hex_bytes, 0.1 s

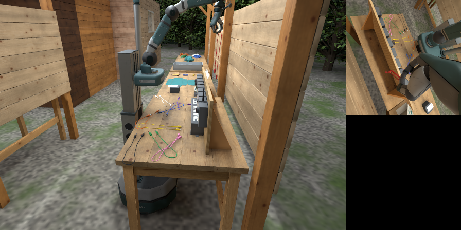R 341 28 1589, 47 86 21, -80 52 -30, 0, tips 18 38 107, 20 50 108, 7 45 63. Base. Camera 1509, 0 39 92, 100 -1 0

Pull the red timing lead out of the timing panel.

8077AF770800800800FFF800800800800800800800800800800800800
